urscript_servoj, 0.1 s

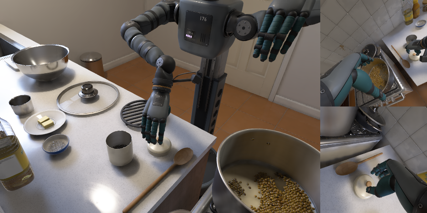R joints 83 0 -95 75 -129 60 -120, 505 143 920, 3 2 -100, 89 45 3, 44, tips 15 22 127, 22 79 129, 4 84 128, -13 86 125, -30 84 110. L joints 10 113 28 99 110 -85 20, 373 350 1234, 0 0 -100, -100 0 0, 96, tips 15 12 123, 21 -106 124, 4 -106 125, -13 -107 122, -28 -104 102. Torso joints 737. Camera 914 475 1418, -62 -51 -59, -65 76 2
servoj([1.4540, -0.0027, -1.6608, 1.3134, -2.2444, 1.0476, -2.0862]) # right
rq_move(138) # right
set_thumb([0.015, 0.022, 0.127]) # right
set_index([0.022, 0.079, 0.129]) # right
set_middle([0.004, 0.084, 0.128]) # right
set_ring([-0.013, 0.086, 0.125]) # right
set_little([-0.030, 0.084, 0.110]) # right
servoj([0.1669, 1.9771, 0.4901, 1.7363, 1.9205, -1.4904, 0.3438]) # left
rq_move(0) # left
set_thumb([0.015, 0.012, 0.123]) # left
set_index([0.021, -0.106, 0.124]) # left
set_middle([0.004, -0.106, 0.125]) # left
set_ring([-0.013, -0.107, 0.122]) # left
set_little([-0.028, -0.104, 0.102]) # left
set_torso([0.737])

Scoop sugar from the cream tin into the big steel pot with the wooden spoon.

servoj([1.4826, 0.0026, -1.6439, 1.3300, -2.2176, 1.0713, -2.0943]) # right
rq_move(0) # right
set_thumb([0.016, -0.013, 0.123]) # right
set_index([0.021, 0.106, 0.125]) # right
set_middle([0.004, 0.107, 0.126]) # right
set_ring([-0.012, 0.106, 0.122]) # right
set_little([-0.029, 0.101, 0.104]) # right
servoj([0.1729, 1.9748, 0.4904, 1.7414, 1.9201, -1.4941, 0.3467]) # left
